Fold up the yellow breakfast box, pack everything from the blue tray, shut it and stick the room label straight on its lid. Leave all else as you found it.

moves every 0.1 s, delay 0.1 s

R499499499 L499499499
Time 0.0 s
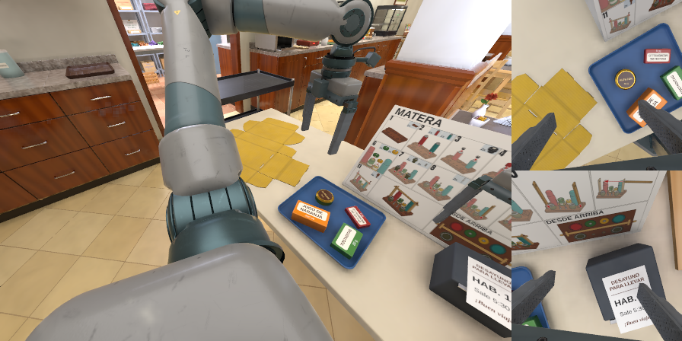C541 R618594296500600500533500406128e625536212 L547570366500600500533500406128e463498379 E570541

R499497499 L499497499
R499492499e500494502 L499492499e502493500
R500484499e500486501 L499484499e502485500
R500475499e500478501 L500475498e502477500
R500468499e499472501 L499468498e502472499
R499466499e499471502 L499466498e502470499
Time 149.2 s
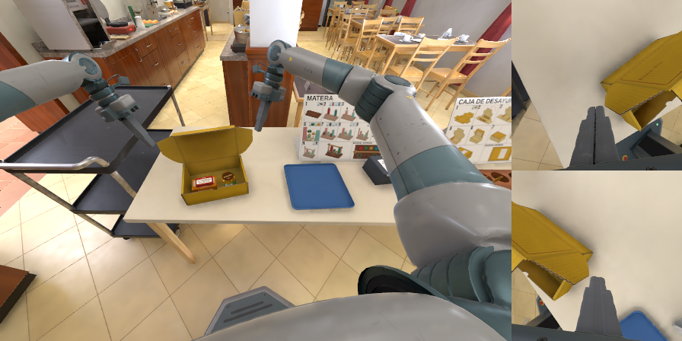C548 R503607404473594479573534559000e582552358 L404607381534594493592465481000e370540300 E485548

hold
hold
R496499492 L507499495
R492499486 L513499491
R491499483 L516499489
R493499483500501500500 L515499487500499500500
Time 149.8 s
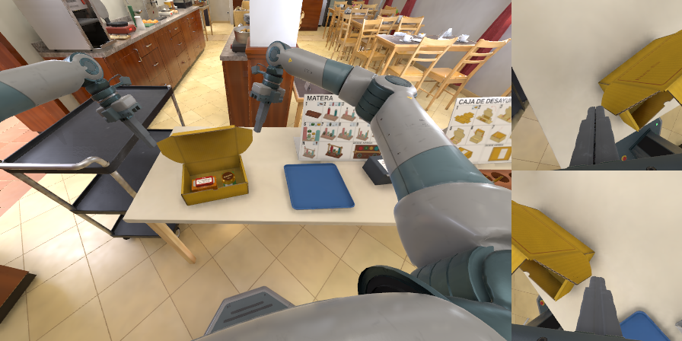C548 R502607401473594479573534559000e583553358 L407607379534594493592465481000e369540299 E485548

R496499482500505500500 L513499485500495500500
R498499480500509500500 L512499483500491500500
R497499479500512500500e517500495 L513499482500488499500
R496499478500514501500e516498496 L514500483500486499500
R494499480499515501500 L515500484500485499500
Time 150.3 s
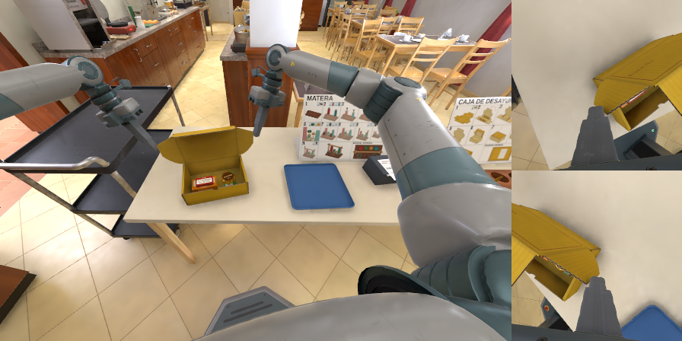C548 R501607395472594483580533550000e589553356 L410607373534594497594466491000e363539293 E485548

R492499480499516501500 L516499486500484499500
R490499480499517501500 L518500487500483499500e491494488
R488500480500517501500 L520500488500483499500e493492489
R487500480500517501500 L521501488500483499500
R486501480500516501500 L522501489500484499500
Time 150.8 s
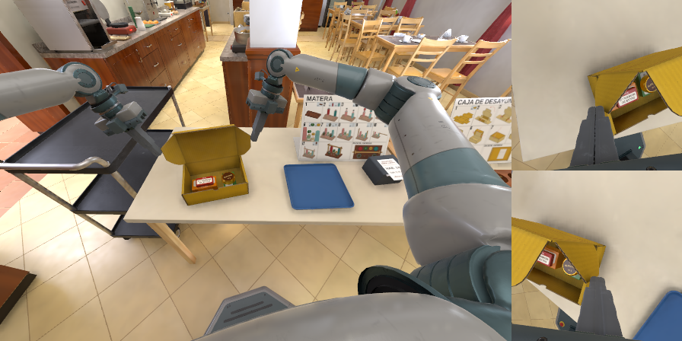C548 R498607388469594489589533532000e594552355 L416607369533594505593466512000e359535288 E485548

R481501481500512501500 L527501491500488499500
R475500480 L532500494
R470500484 L534500498
R472500488 L530500502
R491500496 L510500500
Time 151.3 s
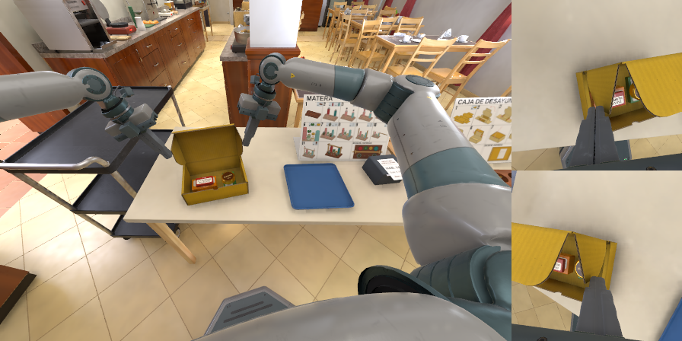C548 R489607381467594493592534522000e591551356 L427607367533594508591466522000e361533289 E485548

R513500502 L487500496e495501494
R531499510500498500500 L468499495500503499500
R538498516500496500500 L459498498500504499500
R535498524500501500500 L458497506500498500500
R528497530500508500500e512498495 L461497514500491500500e496504496
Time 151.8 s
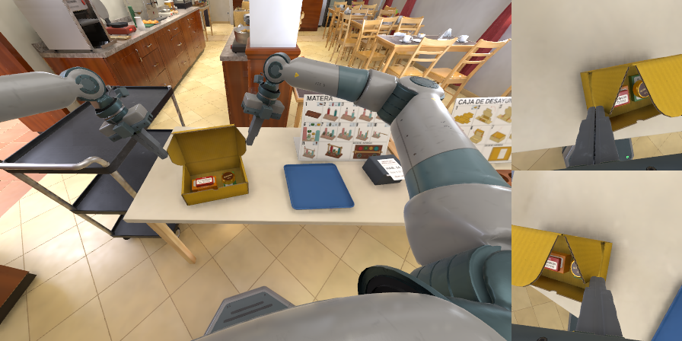C548 R498607385467594492591534524000e596552354 L418607367534594508592465520000e358535285 E485548

R508497535500510500500e493496502 L478496528500490500500e508500510
R487495535500508500500 L497496537
R466496524 L520496536
R457498511 L535498529
R460499498 L536499516
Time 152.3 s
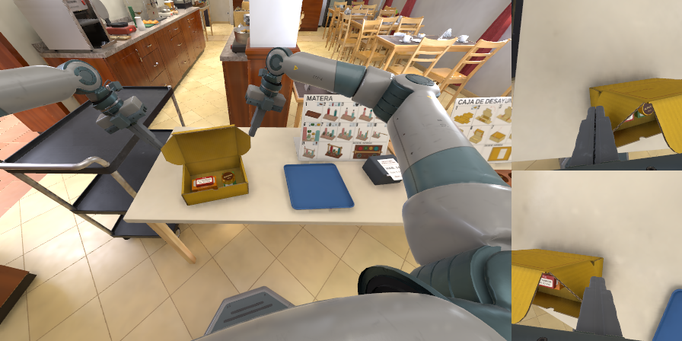C548 R491606396467594494593534515000e589551356 L418606379534594510589465528000e364535292 E485548

R470498492 L531498507501499501500
R479497490 L523498501
R484498489 L520498498
R491500484 L516500490
R497502477 L513503481e495498494
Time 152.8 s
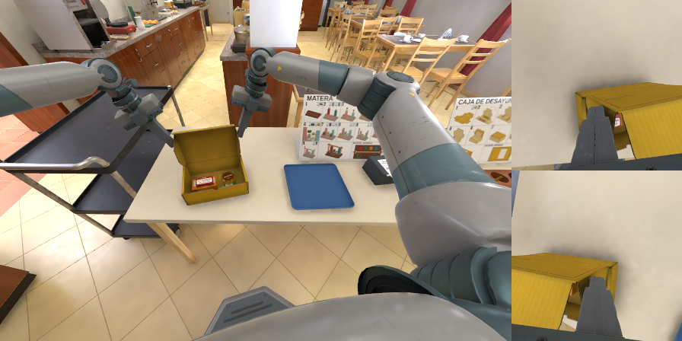C548 R485606394467594495593533515000e582550358 L425606380532594511590466528000e367534296 E485548

R502506468 L513506471e490498489
R504510462 L514510464
R505516458 L515516460
R506522456 L515522458
R506529457 L515529458
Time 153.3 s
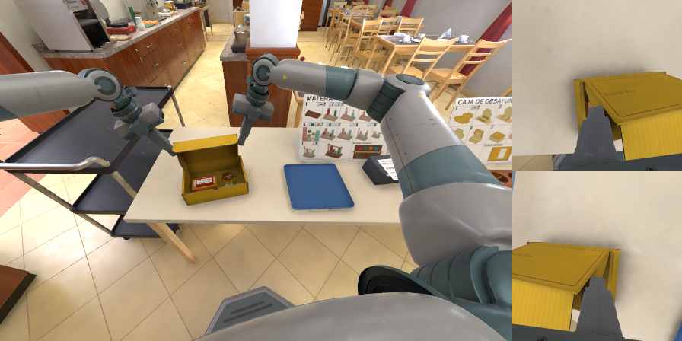C548 R488611380468595497593533515000e590552357 L429611366531594512590467529000e361533289 E485548

R505534459e516518495 L514534461e488514489
R504537465e512519495 L513537467e491514492
R503536472e510518496 L510536473
R506527482 L503527481
R511515490 L495515486
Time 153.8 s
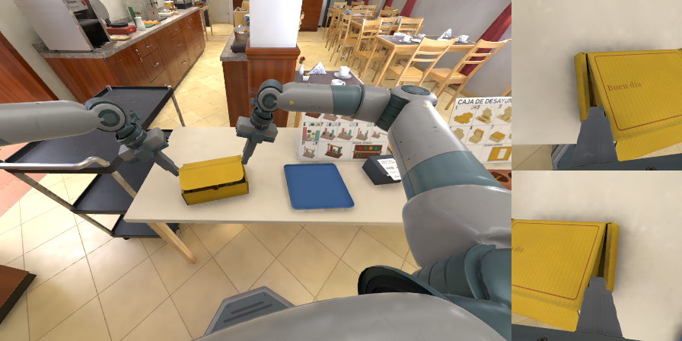C548 R490622370467594496593533515000e595558354 L431623356532594512590466529000e357537285 E485548

R520502495 L485502487
R527494497 L478494485
R523492498 L480492487
R515495498
R506498499
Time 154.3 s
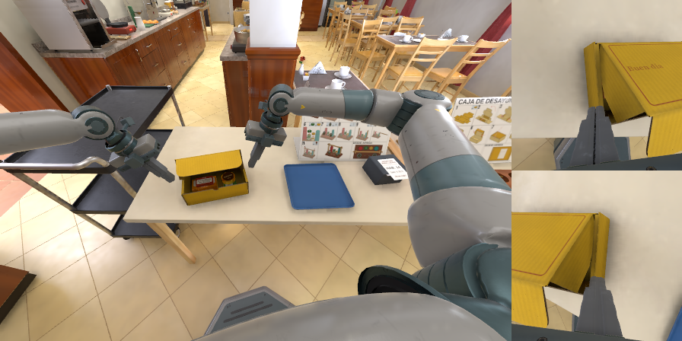C548 R497622369466594495593534515000e603558352 L425622352533594511590465528000e353538279 E485548

hold
hold
hold
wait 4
L500499499
R501498499
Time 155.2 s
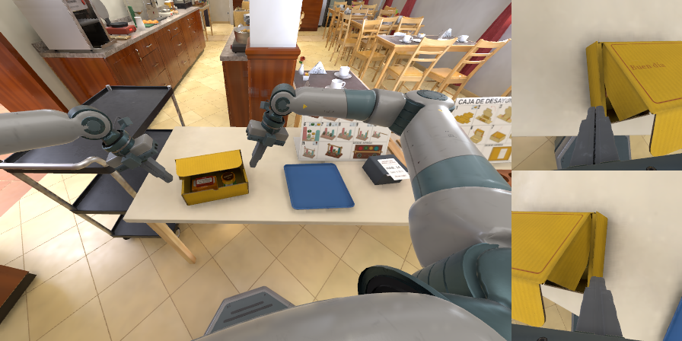C548 R498622369467594495593534515000e603558351 L425622352533594511589465528000e353538278 E485548

hold
L500499499
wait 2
R508494484505500498500 L494484513499501503500
R514489468509500495500 L490468526498502506500
R510482454513500493500 L494455539498502509500e530472534
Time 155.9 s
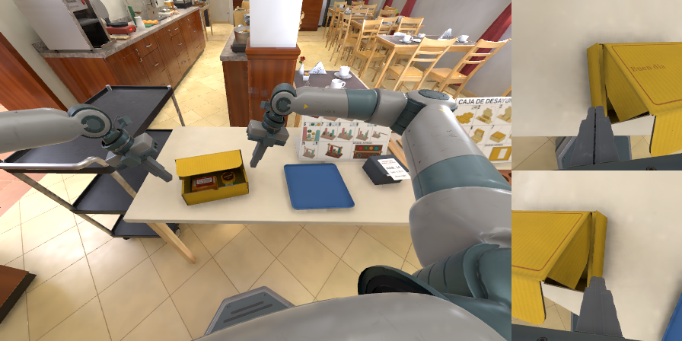C548 R500621365468595498593532516000e605557350 L423619354531595510590467528000e354536280 E485548

R500478449515500493500 L504451543497502511500e540467542
R486477449515500493500 L519455543497502512500e550467549
R475478452515500492500 L533462541497502512500e558469552
R464481458515500492500 L547473533497502512500
R455485464515500492500 L557484525498502511500
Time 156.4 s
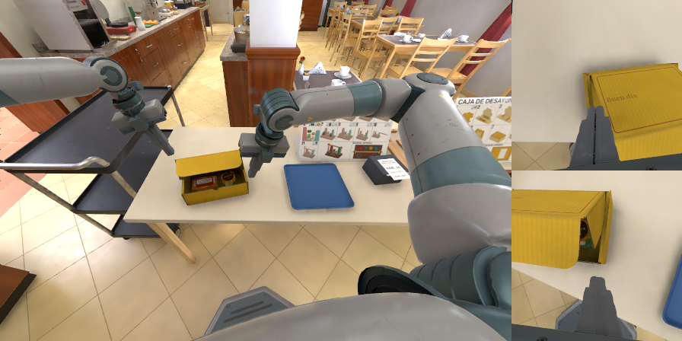C548 R495613347478596518596518521000e591547355 L430603371517598505595482526000e372524297 E485548

R448490472515500492500e398475518 L564492518498502511500
R443493478515500492500 L565499513498502511500
R440496483515500493500 L559507507498502510500
R443497485514500493500 L549516499498502509500e551500528
R457498489510500495500 L535525488e530504517
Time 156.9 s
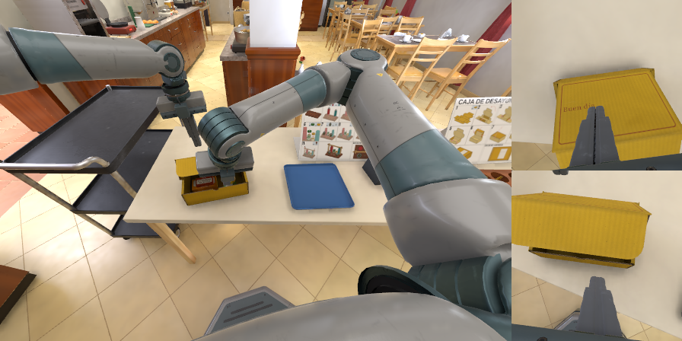C548 R473610339488592537597503523000e551539360 L453603376503600501597497524000e396520312 E485548

R475498493506500497500 L522532480e513508509
L511537480e501514505
R497500499 L505540488
R498505507 L499540506
R497512515 L495539521
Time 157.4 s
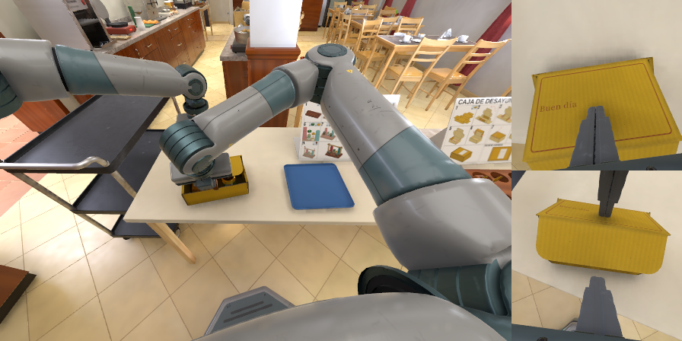C548 R467610338491591541597500523000e541538359 L459617372500600500597500523000e399524316 E485548

R496517522 L493533529
R495520524 L493526529
R496519520 L495516521
R497518515
R497516512
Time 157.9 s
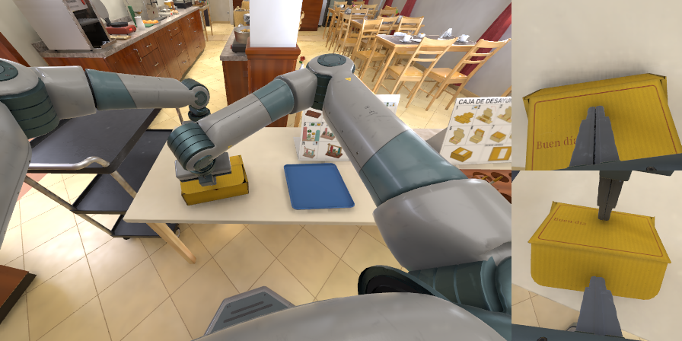C548 R465618345491591541597500523000e544543359 L456626381501600499597499523000e402534319 E485548

R497515513
R496514515 L500501500
R496513515
R498517509 L501504498
R500521502 L501508496
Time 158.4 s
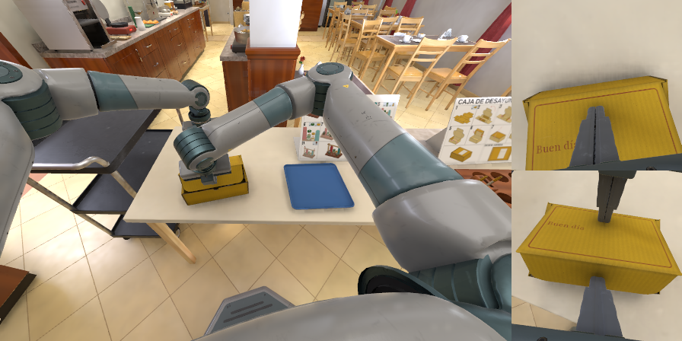C548 R464624351491591541597500523000e545547360 L456627381501600500597499523000e402534320 E485548

R501524497 L502511495
R501523493 L502513494e501504501
R502515490 L501513495e502505502
R503505486 L501513495
R504490485 L501514496
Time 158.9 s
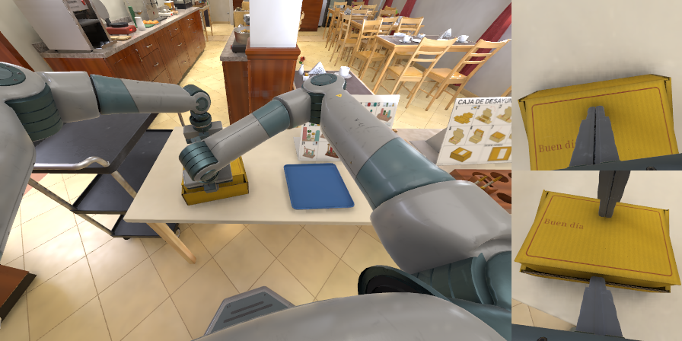C548 R465631348491591541597500523000e543553360 L457630380501600500597499523000e402535320 E485548

R503480487 L501514496
R500481499 L501511497
R497490513
R495504524
R494513527
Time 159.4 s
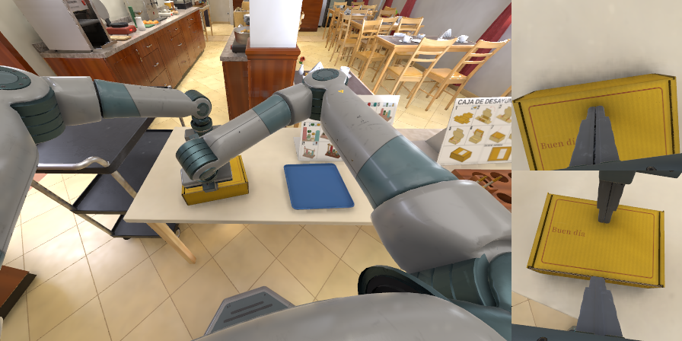C548 R464626349490591541597500523000e544550360 L457633380501600501597499523000e402536320 E485548

R496520520
R497522511
R499517504
hold
hold
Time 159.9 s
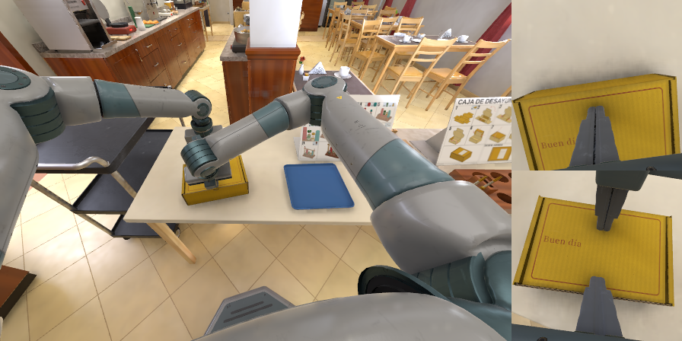C548 R463633354491591541597500523000e545554360 L457633380500600501597499523000e402536320 E485548

hold
R500483499 L501485498
R502464499500500501500 L498467497499500500507
R511447496501503507500 L483454494
R523442493501506513510 L465451489500500500505e471472480
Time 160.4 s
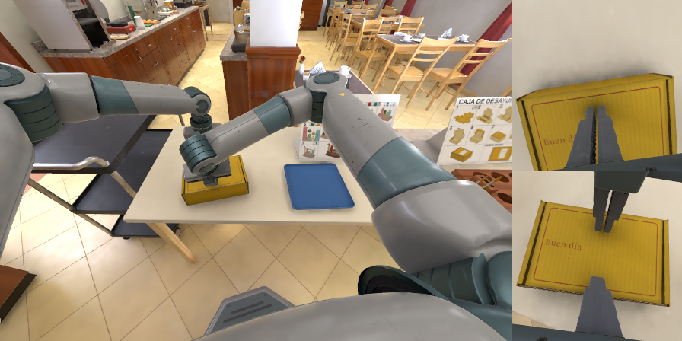C548 R464625354489590541597501523000e547549360 L456627379500600500597500523004e401532318 E485548

R539454498501509517507 L450457484e461475474
R551468508500511520508 L443463482500500500504e456479470
R559483518500511520500 L441469478e454483467
R563491523500511520503 L441474473499500500505e453486464
R565495525501511520500 L441478467e452490461
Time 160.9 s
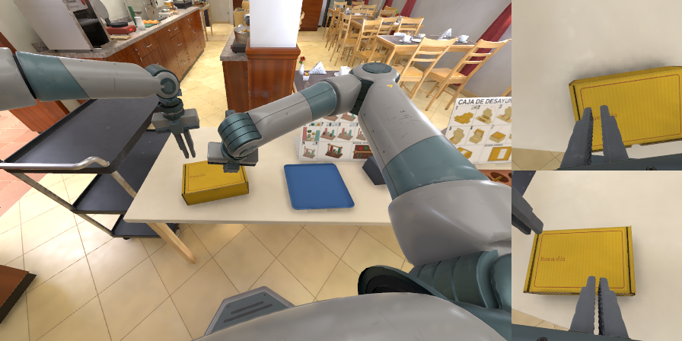C548 R482613357473585544596526510008e578548359 L435613372501600501597499523018e384523306 E485548

R565496525501511520500 L442483461499500500504e453491458
R565496526501511520500 L442486459
R565496526501510520504 L443488457500500500504
R566496526501510519500e599517436 L443489457
R566495527502510519500e590512430 L443489457499500500504
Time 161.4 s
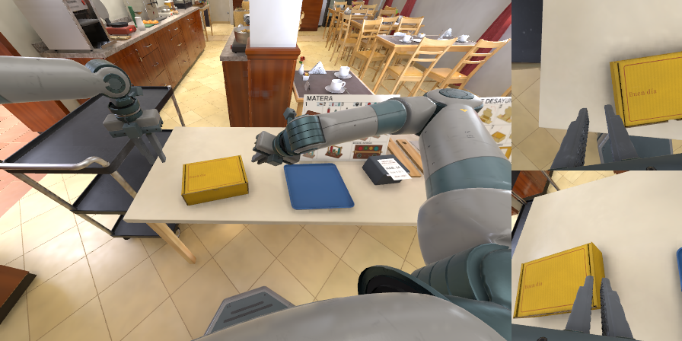C548 R507612368458576550586550497012e620557341 L412607357501600501597499523026e364521288 E485548

R566495526502511520500e582508425 L443489457
R566495526501511520504 L446490459
R566496527501511520500 L460493469
R567495527501510520500
R567496527501510520500 L491498493500500501500
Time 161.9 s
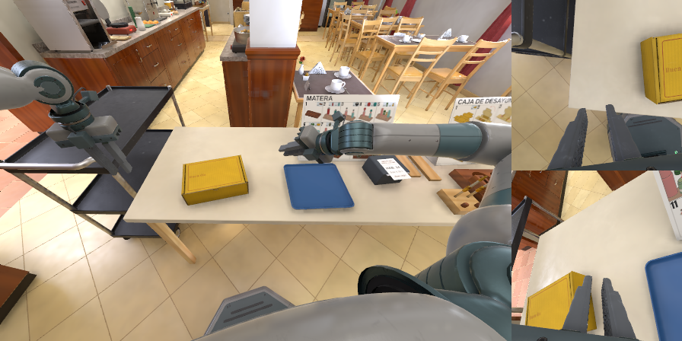C548 R532610379447562558569571487016e648559313 L394604344501600501597499523030e352522271 E485548

R568495528501510520504
R568494527501510520500
R568494527501511520500
R568494526501511520500
R568494527501511520504
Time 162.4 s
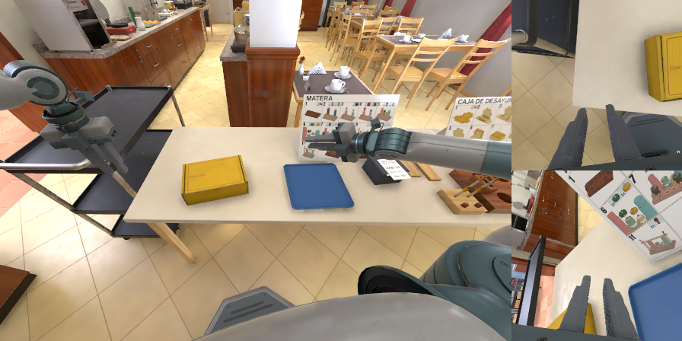C548 R558609390441546566545587479020e659556290 L393604344500600501597500523030e351522270 E485548

R568494527501510519500
R568494527501510519500
R569494527501511519500
R566494526501510519500
R550494519501508514500
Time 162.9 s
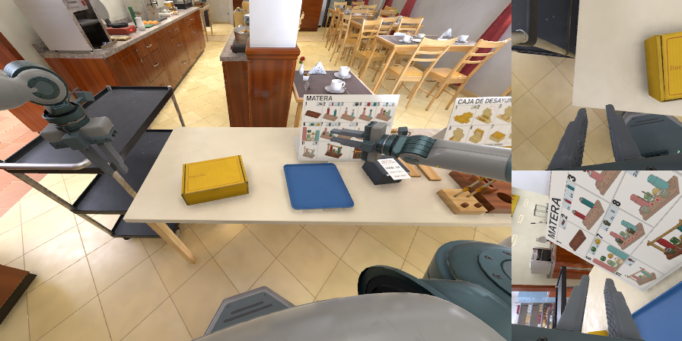C548 R584607401440530574518595476024e661553281 L393604344500600500597500523030e351522270 E485548

R529496510501505508503
hold
hold
hold
hold
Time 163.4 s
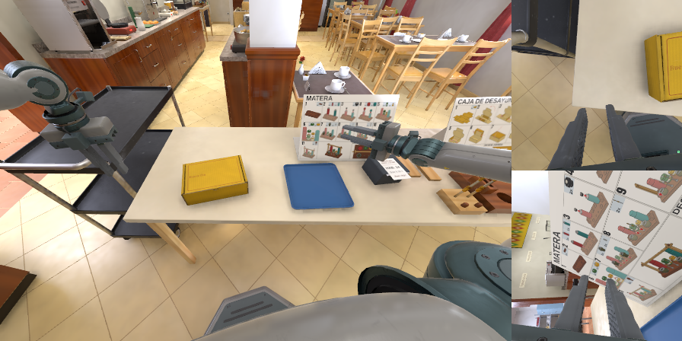C548 R591607403442525577510596476027e662553281 L393604344500600500597500523030e351522270 E485548

hold
hold
hold
hold
R498498499 L498499498
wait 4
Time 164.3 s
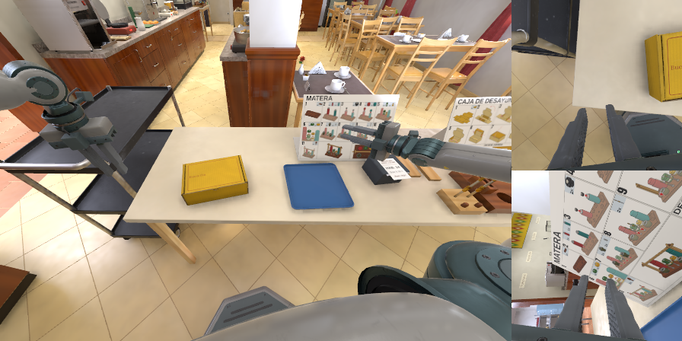C548 R591606403442525577510596476027e662553281 L393604344500600500597500523030e351522270 E485548

B497498495
B487493482
B473486464
R504498496 B461480448
B454477439
B454477439
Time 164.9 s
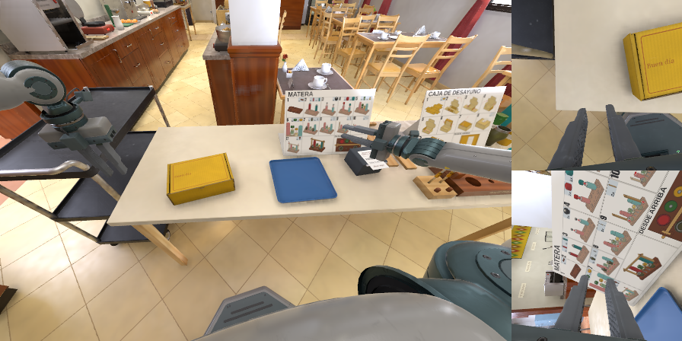C548 R592606403442526577510596476027e666552273 L393604343501600501597499523030e355522270 E485548

B460480446
B472485461
B486493479
hold
hold
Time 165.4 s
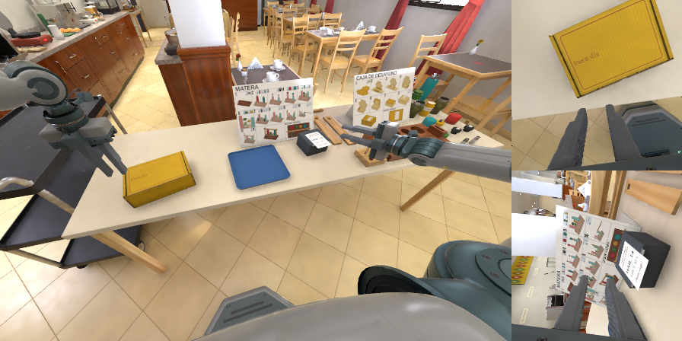C548 R590606404441525577510597476027e660553282 L392603344500600500597500523030e350522271 E485548

L499500500
hold
hold
hold
hold
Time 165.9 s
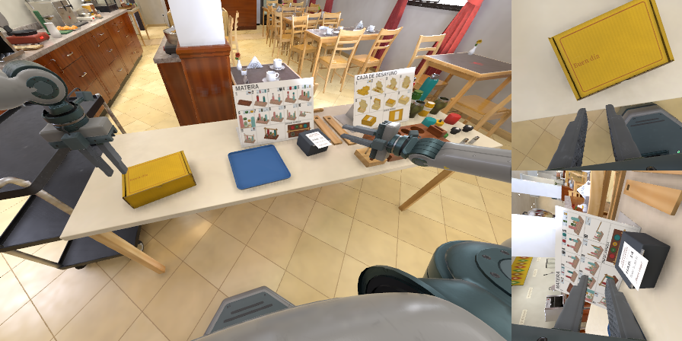C548 R591606403442525577510597476027e661553281 L393603344500600501597500523030e351522270 E485548

hold
hold
hold
hold
R499514500
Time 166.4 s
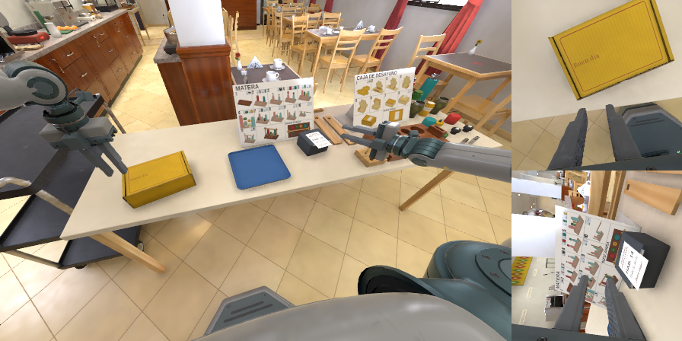C548 R591606403442525577510596476027e662553281 L393604344500600500597500523030e351522270 E485548

R497529501
R496543501
R497547502
R497549502
R496547503
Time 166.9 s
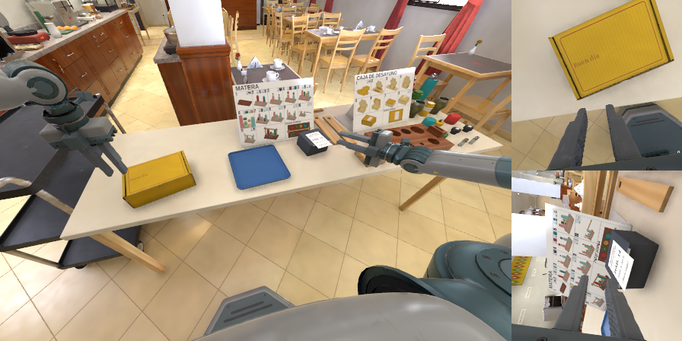C548 R590619404441525577510597476027e660557287 L393604344500600500597500523030e351522270 E485548

R491543509500500500500
R486535516
R483523520
R483512520
R486504517
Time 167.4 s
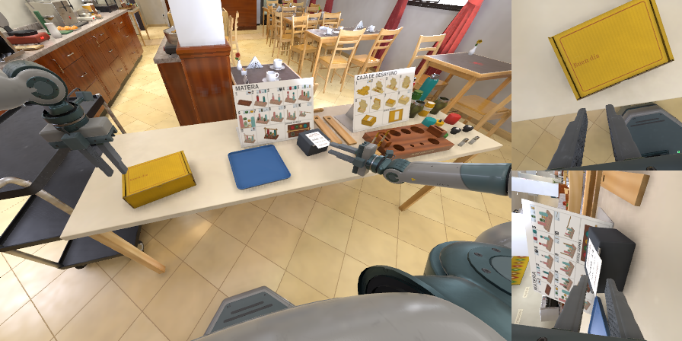C548 R586634409441525577509597476027e655564298 L393604344500600500597500523030e351522270 E485548

R490500513
hold
R496498503
hold
R499498500500500500473
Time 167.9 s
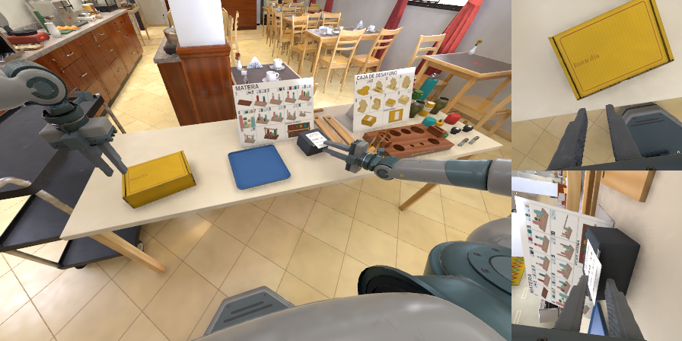C548 R583634413441525577510597476027e653566301 L393604344500600500597500523030e351522270 E485548

hold
hold
R500500499
hold
hold
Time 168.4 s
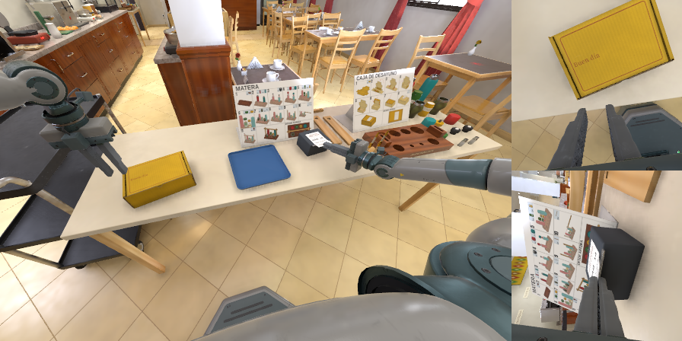C548 R583633414441524577509597477001e653566302 L393604344500600501597500523030e351522271 E485548

hold
R500499499
R500492499
R499484501
R498476503
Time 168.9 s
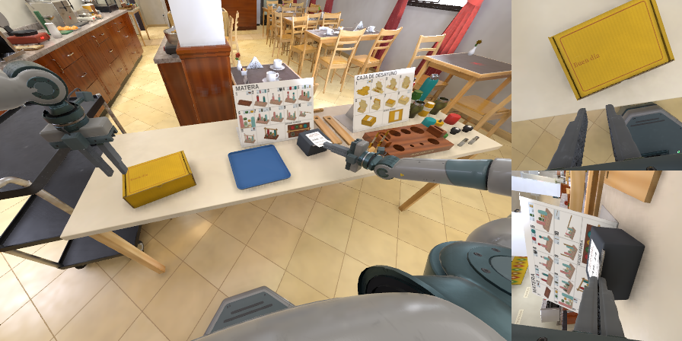C548 R583632414441524577509597477000e654565300 L393604344500600500597500523030e351522270 E485548

R497468507
R495464508
R491454505
R485447500501499500500
R479455495
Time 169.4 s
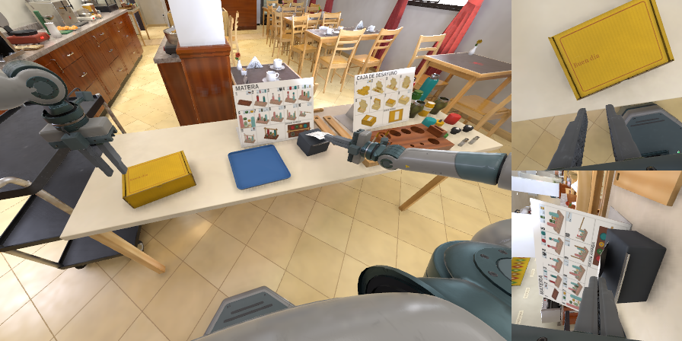C548 R580618416441525577510597476000e655561297 L393604344500600500597500523030e351522270 E485548

R474471492
R471487490500499500500
R470495490
R468497490
R463498488500499500500e494499515
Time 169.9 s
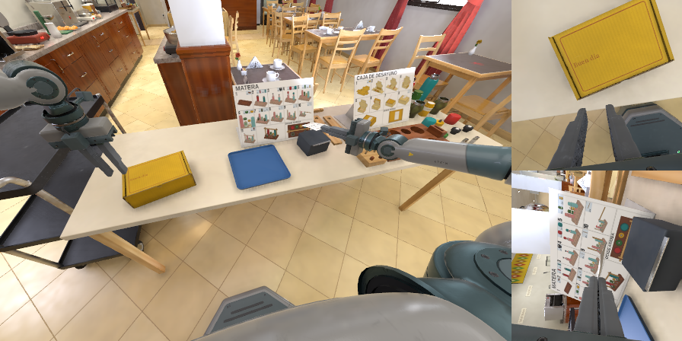C548 R571610414440525576510597476000e655561298 L393604344500600500597500523030e351522270 E485548

R457498487e492497519
R453499485e489497523
R446500483500499499500e485497529
R438501481
R431501479
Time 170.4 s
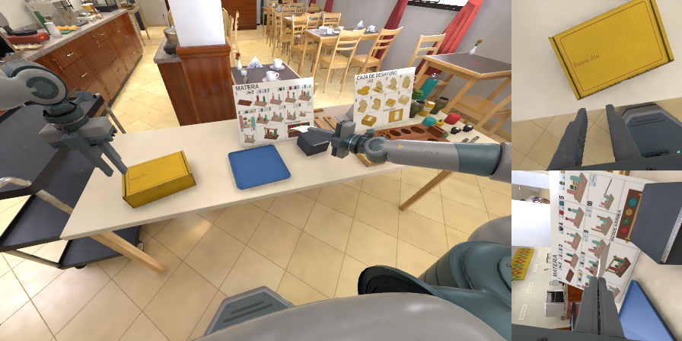C548 R554610409439525576510597476000e651559306 L393604344500600500597500523030e351522270 E485548

R428501478500499500500
R427501478500498500500
R427501478
R427501477
R427501477500499500500e451504553
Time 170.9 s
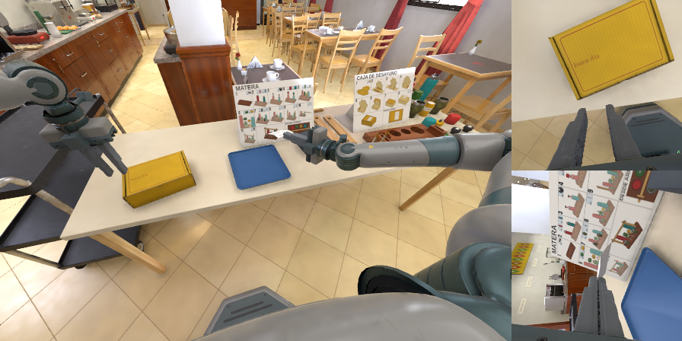C548 R526611401438525575510597477000e639561324 L393604344500600500597500523030e351522270 E485548

R427500477500499500500
R427500477
R427500477500498500500
R427500477e428502548
R427500478e422498546
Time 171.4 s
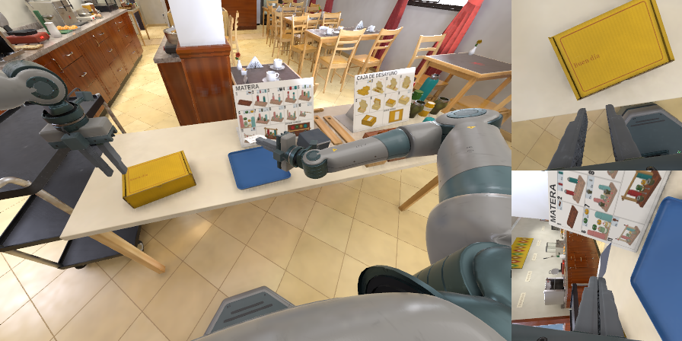C548 R498612393437525574511597477000e617563343 L393604343500600500597500523030e352522270 E485548

R427500478500499500500
R427500478500499499500
R427500478e414496531
R427500477500499500500e413494526
R427500477500498500500
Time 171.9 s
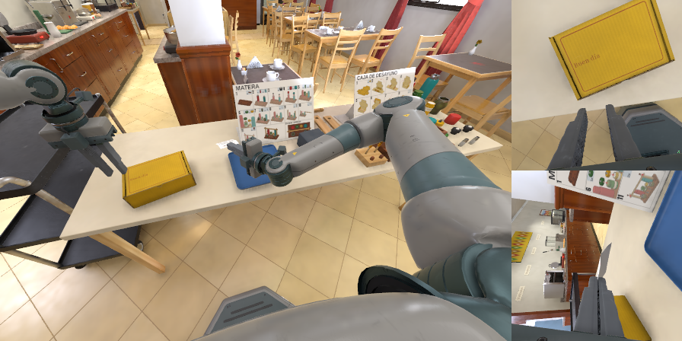C548 R470612385436525573511597477000e585562357 L393604343500600500597500523030e352522270 E485548

R427500477
R428500477e413493508 L499499502500499500500
R428500477500499500500e413491503 L487501516500495500500
R428499478 L473503533500491500500
R428500478500499500500 L461505547500487500500
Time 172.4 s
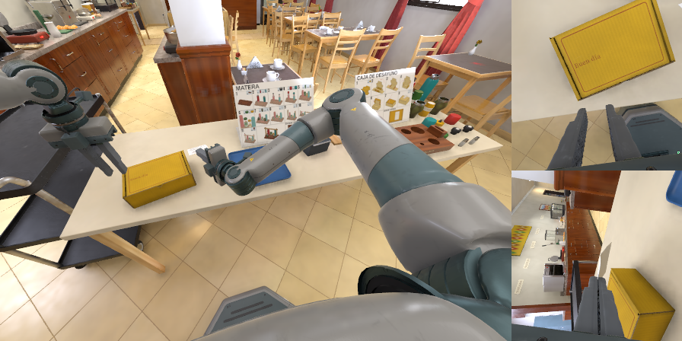C548 R441612377435525572512597477000e552560361 L391604346500600500597500526030e353522272 E485548

R428500478 L457506554500485500500
R428500477500498500500e424494485 L456506556500485501500e521512538
R432499478e428491482 L458505553500485501500e524511539
R451498483 L468503538501489501500e519508530
R472499489 Le511507518
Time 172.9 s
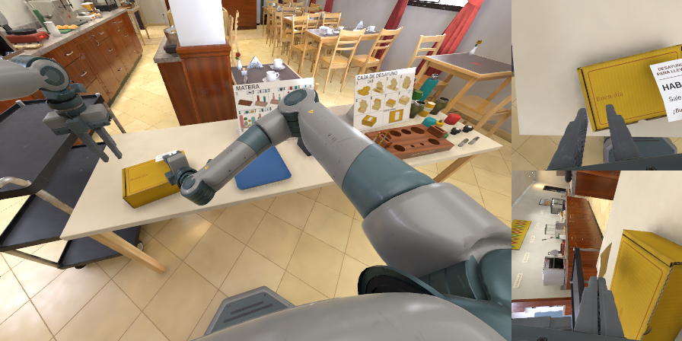C548 R413613368434525571512597478000e524559355 L375607366501600499590499543030e360526284 E485548

hold
L500498502
hold
R501499500
R501499500
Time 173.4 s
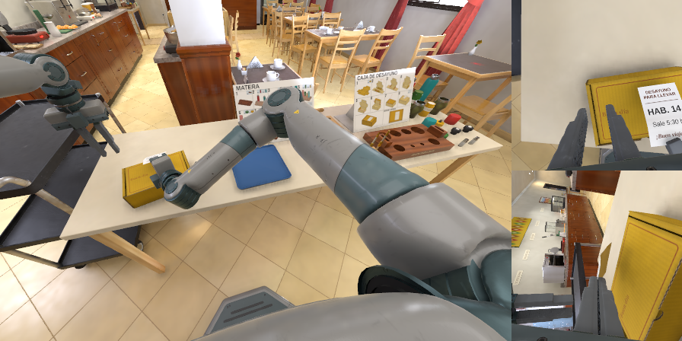C548 R409613367433525570512597478000e521559354 L372607370501600500588499547030e360527285 E485548

hold
R503499500 L502498500
R504499500 L503498500
hold
hold
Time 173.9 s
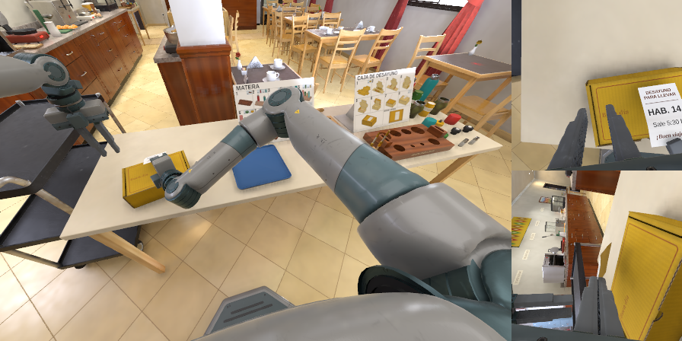C548 R409613367433525570512597478000e522559354 L372607370500600500588499547030e361527286 E485548

hold
hold
R502508499
R503516498
R503523498
R502523498 L504500500
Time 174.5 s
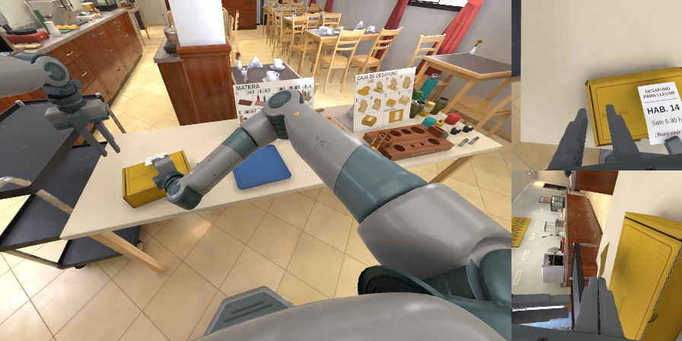C548 R410617367433525570512597477000e522561354 L372607370501600500588499547030e361527286 E485548

R502521496 L517507506
R503520494 L531516512
R504519493 L544523518
R505519494 L549527521
R504517495 L551529521e528514535
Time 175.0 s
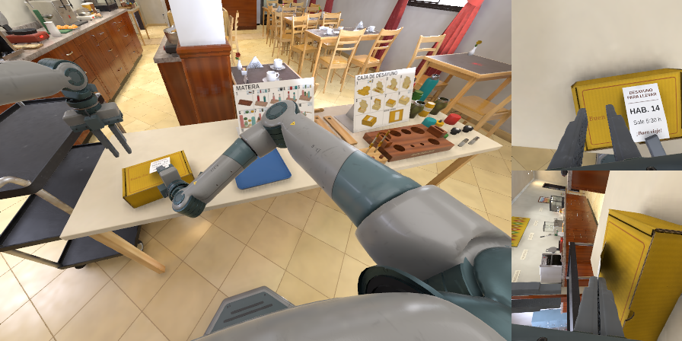C548 R410625365433525570512597478000e521568353 L383613375500600500588500547030e365530292 E485548

R503515495 L550530520
L547534518
R502505497 L541537515
L529536510
L517531505
